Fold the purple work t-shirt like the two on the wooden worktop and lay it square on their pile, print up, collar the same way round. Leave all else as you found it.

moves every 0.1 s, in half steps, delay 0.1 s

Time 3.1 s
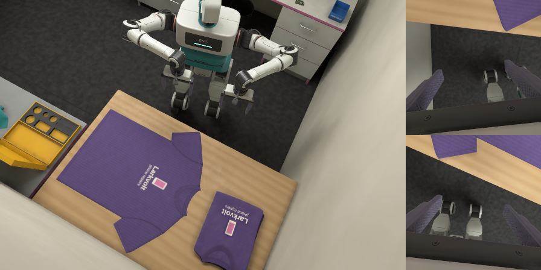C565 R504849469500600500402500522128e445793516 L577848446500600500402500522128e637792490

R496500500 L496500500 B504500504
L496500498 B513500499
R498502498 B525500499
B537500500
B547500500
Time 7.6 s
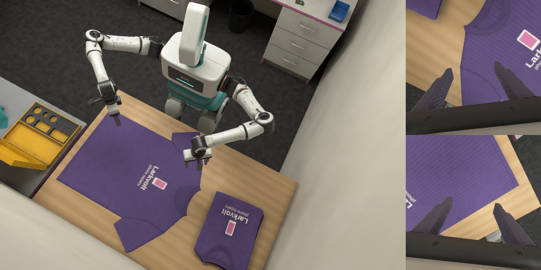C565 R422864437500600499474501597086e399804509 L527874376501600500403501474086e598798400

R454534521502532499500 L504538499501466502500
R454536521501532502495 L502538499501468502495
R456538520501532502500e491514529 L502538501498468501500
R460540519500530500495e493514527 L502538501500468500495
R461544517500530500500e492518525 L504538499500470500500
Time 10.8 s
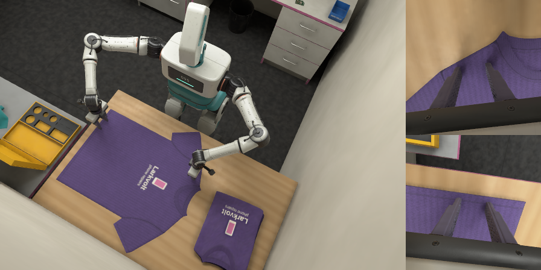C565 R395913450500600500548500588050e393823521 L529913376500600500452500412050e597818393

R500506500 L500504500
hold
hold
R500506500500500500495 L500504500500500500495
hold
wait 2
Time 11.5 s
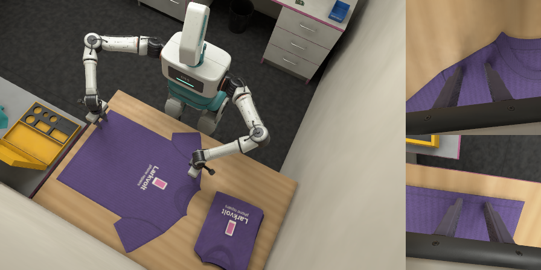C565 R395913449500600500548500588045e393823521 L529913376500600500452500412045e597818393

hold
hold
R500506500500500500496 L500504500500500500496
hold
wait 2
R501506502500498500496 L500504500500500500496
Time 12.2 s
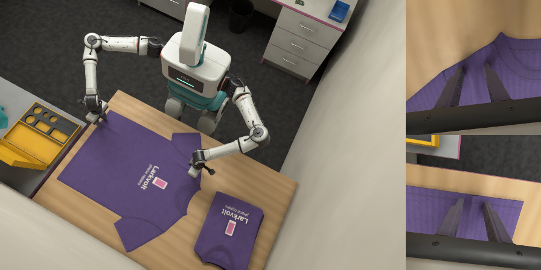C565 R395913449500600500548501588041e393823521 L529913376500600500452500412041e597818393

hold
hold
hold
R500506500502500499496 L500504500501500498496
hold
L500504500500500500500
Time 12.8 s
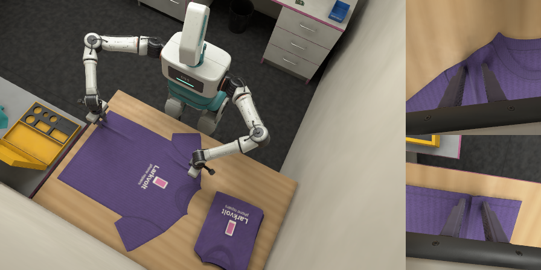C565 R395913449500600500548500588033e393823521 L529913376500600500452500412034e597818393

hold
R499506502499500498496 L500504500500500500496
hold
hold
hold
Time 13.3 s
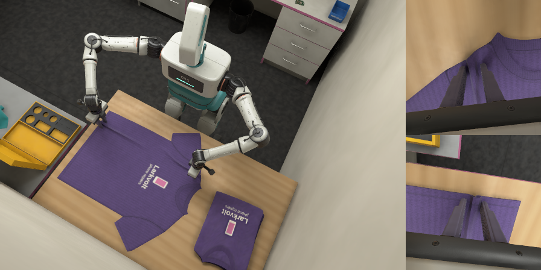C565 R395913449500600499548500588029e393823521 L529913376500600500452500412030e597818393

R499506502501502502496 L502504501500500500496
hold
R501506502502500499500
hold
R499506502500500500496 L500504500501500498496
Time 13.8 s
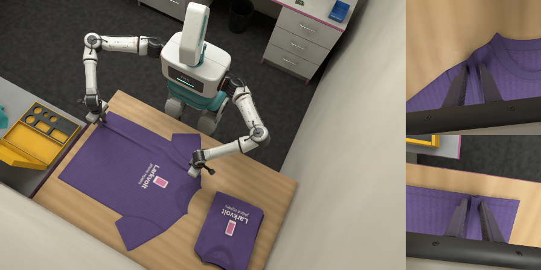C565 R395913449500600500548500588026e393823521 L529913376499600499452499412026e597818393

R499506502500500500500
L500504500500500500500
hold
hold
R501506502502500499495 L502504499500500500495
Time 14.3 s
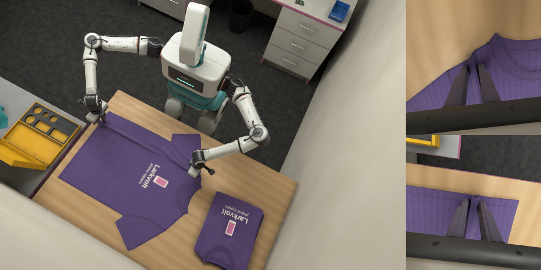C565 R395913449500600499548501588022e393823521 L529913376500600500452500412022e597818393

hold
hold
R499506502500500500496 L500504500501500498496
hold
L501504502500500500500
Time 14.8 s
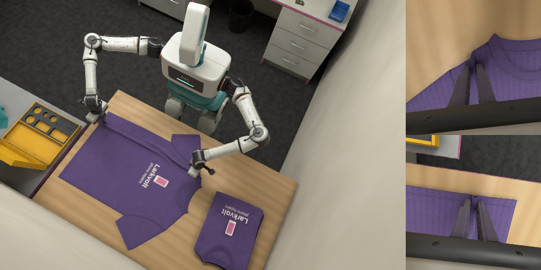C565 R395913449500600500548501588014e393823521 L529913376500600500452500412014e597818393

hold
R501506502502500499495 L502504499500500500496
hold
hold
hold
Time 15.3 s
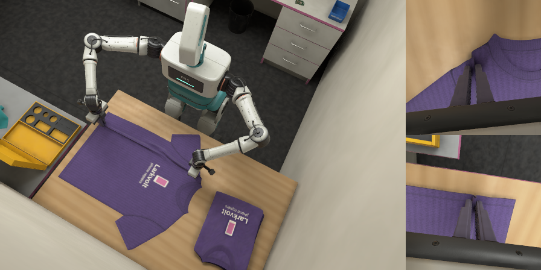C565 R395913449500600500548500588008e393823521 L529913376500600500452500412010e597818393

R501506502500500500497 L500504500500500500497
L500504500500500500497
R501506502502500499503
hold
R501506502500500500495
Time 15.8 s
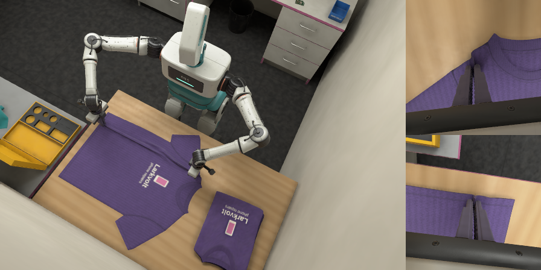C565 R395913449500600500548500588004e393823521 L529913376499600500452499412005e597818393

hold
hold
hold
hold
hold
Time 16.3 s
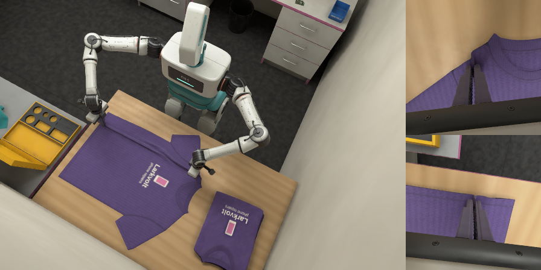C565 R395913449499600499548501588003e393823521 L529913376500600500452499412005e597818393

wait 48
R498496499 L499494496
R495484497 L498482494
R494472491 L497472490
R493466489 L497468488
R492464488 L494464487
R492460486e503480489 L493460483
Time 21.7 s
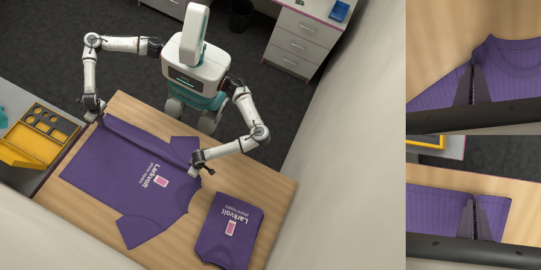C565 R394908448500600500548500588003e393821521 L529908374499600500452500412005e598816394

R490456484 L491456482
R488454480 L490454480
R488452478 L488452478
R485450477 L487450476
R484448473499500502500 L486448473498500501500e484476502
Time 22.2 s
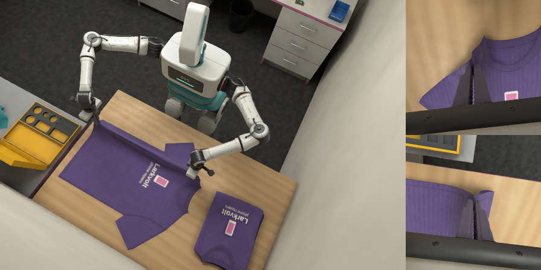C565 R390894442500600499548501588003e394816516 L526894368499600500452500412005e595811394

R484446471497500503500 L486448471496500501500
R484446471497500503500 L485446469496500501500
R481446470496500501500 L483446469496500501500
R481446468495500503500 L483446467494500502500
R480448466495500503500 L482446465492500502500
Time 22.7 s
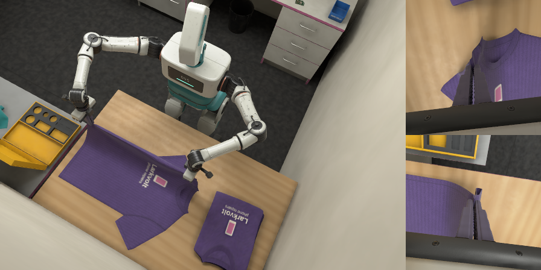C565 R386881435499600497548503588003e396812512 L522881361498600497452497412005e591806394

R480448466495500503500 L480448466493500504500
R480450464493500504500 L480450464495500503500
R480452464493500506500e514478475 L482452463494500502500
R480454466493500506500e515478473 L482454463493500504500
R480458466493500504500e514486474 L482458465491500505500
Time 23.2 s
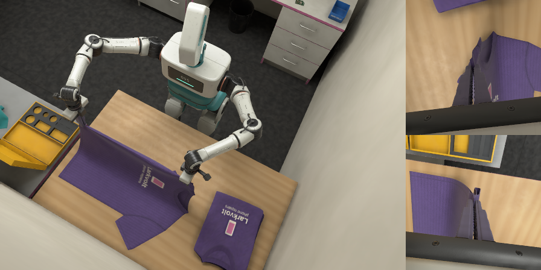C565 R381865424495599491547510587003e400806503 L516865350495600491452490413005e583802395

R480460466493500504500e514486474 L482460465493500504500
R481464468493500504500 L483464467492500502500
R483468469493500504500 L483468469492500502500
R484472473493500504500 L484470473493500504500
R485474475495500505500 L487474475495500503500
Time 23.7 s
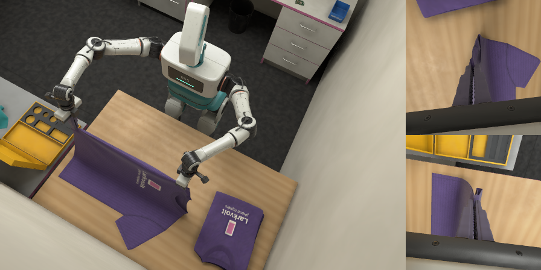C565 R376855416492599485547517587003e404803496 L511855341492599485452483414005e577799395

R488478478495502503500 L490478478494500502500
R491484482495502503500 L491484482496500501500
R493490489 L494490491
L499498496498500501500
hold
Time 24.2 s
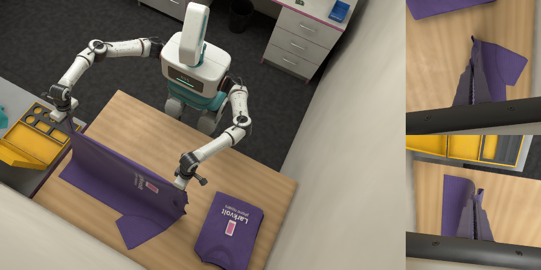C565 R373851411490598482547521586003e406802492 L509851337490598482453480414005e573799396

hold
L501498502
hold
hold
hold
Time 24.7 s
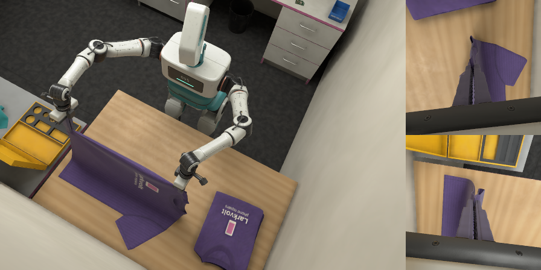C565 R373851411490598482547521586003e406802492 L509851337490598481453479414005e573798396

hold
hold
hold
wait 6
R501514502 L501514502
R503528503 L503528503
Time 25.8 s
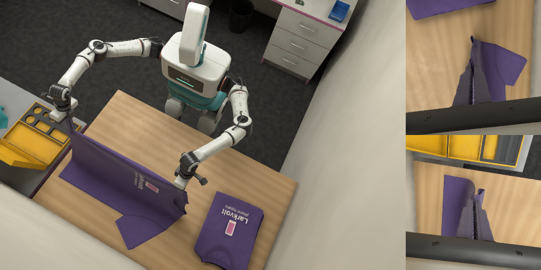C565 R373851411490598482547521586003e406802492 L509851337490598481453479414005e573798396

R504534507498500501500 L503534505498500501500
R505530509 L505532509e525504500
R506526515498500501500 L508526514499500502500e527500501
R509520516496500501500 L510520516499500502500
R513514524 L515516523496500501500
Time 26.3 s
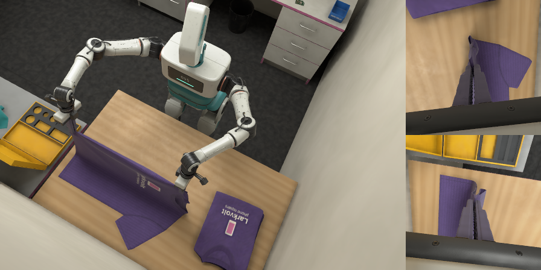C565 R374859413489597481547522585003e402805498 L510859339489597480453477415005e579800395

R517510531497500503500 L517510531496500501500
R521510538 L521508538
R524510541498500501500 L522510542499500502500
R521512540498500501500 L521512540
R521514538 L523514537
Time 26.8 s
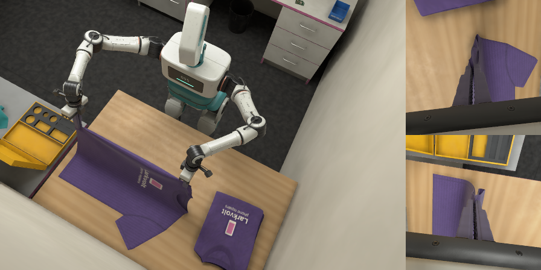C565 R380863423487597477547526585003e397807514 L515863349487597477453474415005e593800397

R518518537 L520518536
R518522535e495506535 L518522535
R517524533e497504534 L519524530
R516524529 L519526530500500500500
R516526527 L516526529
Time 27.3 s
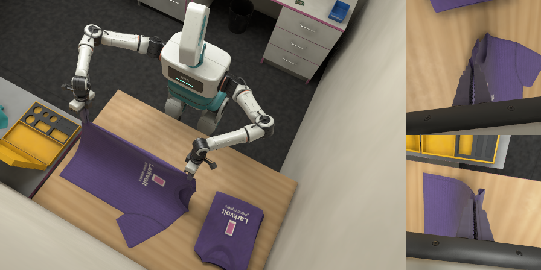C565 R385868433487596477546526585003e395809524 L521868358487597477454474415005e601803399

R514528527 L514526527
R513528525 L513528524
R512526522 L512528522e514504505
R512526520 L512528522
R510526520 L511524518
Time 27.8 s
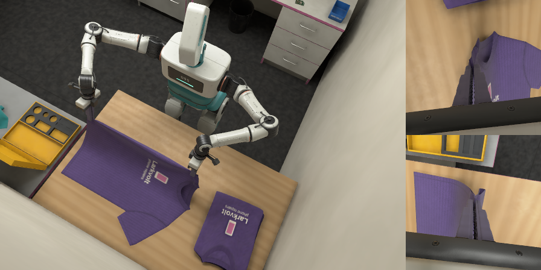C565 R388875439487596477546526585003e395813529 L524875365487596477453474415005e605804400

R509526516 L510526516
R508524512 L508524514
R505514509 L505514509
hold
hold
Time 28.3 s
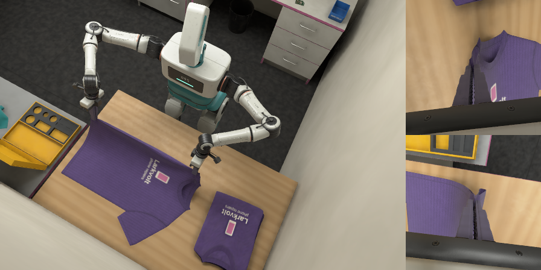C565 R391881443487597477547526585003e394816533 L526881369487596477453474415005e608807400

hold
hold
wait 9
R500502500 L500502500
R501512502 L501512502
R501522504 L503522503
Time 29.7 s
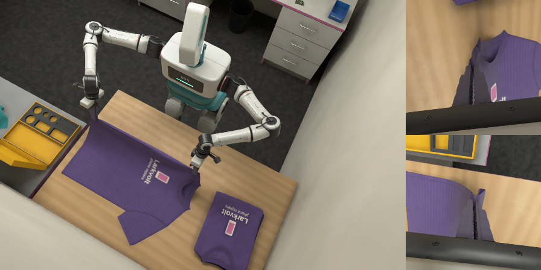C565 R391882443487597477547526585003e394816533 L526882369487596477453474415005e608807400

R502528506 L505528505
R504530507 L506530509
R505530511 L505530511
R506526515 L508526514
R511522518 L511522518
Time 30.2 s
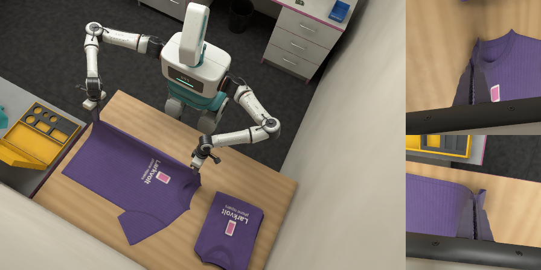C565 R392890446487597477547526585003e394819536 L528890371488597477453474415005e609810400

R513518524 L513520524
R517516531498500501500 L516516529e517502508
R518516535 L520514534498500501500e522502511
R520514536498500501500 L520512536
R520516536 L521516538
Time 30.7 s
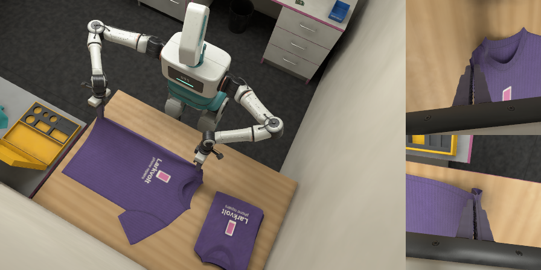C565 R396894453487596476546527584003e395823542 L532894379487596476453473416005e613811401

R520520534 L520522536
R517524533 L517524533
R515526531 L516526529
R516526529 L516526527e518530504
R516526527 L516526527e516528504
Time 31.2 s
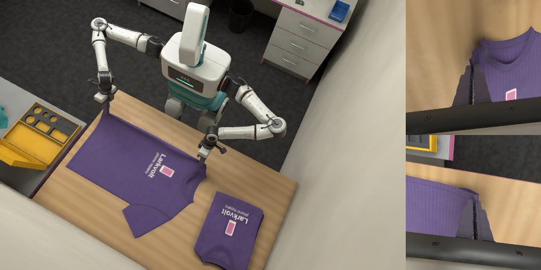C565 R401901463487596476546528584003e398828553 L537901388487596476453473416005e618817403

R513526525 L516526527e512516505
R513524525 L513524525e509512504
R513522524 L513522524
R512522522502500499500 L512522522502500499500
R510520520 L512520520e507522504
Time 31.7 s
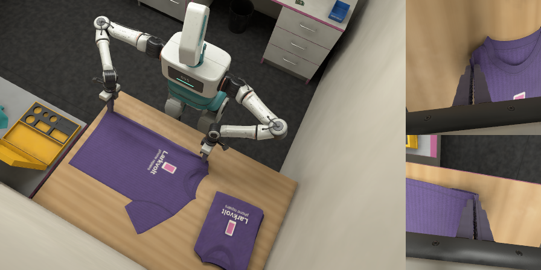C565 R405907469487596476546527584003e400831557 L540907395487596476453473416005e621821404

R509518518 L509518518502500499500
R509516516502500499500 L509516516
R505508509
L502502501
hold
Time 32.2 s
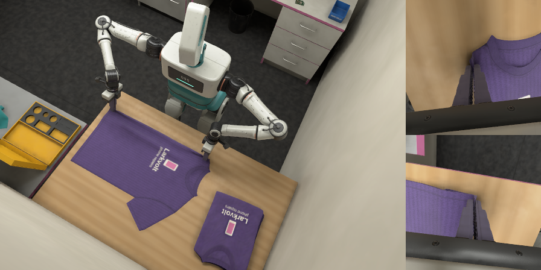C565 R407911472487597477546526585003e401832560 L542911398487597477453474416005e622824405

L500500500
R500502500
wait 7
R500494500 L499494498
R498488499 L499488496502500499500
R497484497501500498500 L499484496
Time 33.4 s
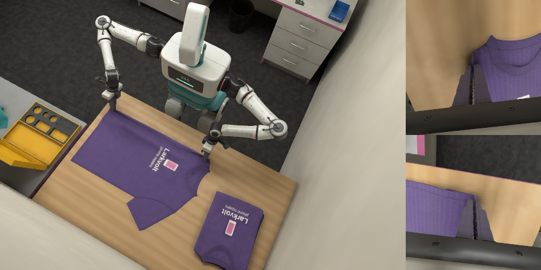C565 R407910472487597477547526585003e401832560 L542910398487597477453474415005e622824405

R497482495 L499484498
R497482495 L499482498501500498500
R499482498502500499500 L499480498
R499480498 L499480498502500499500
R500476500502500499500 L500478500504500499500
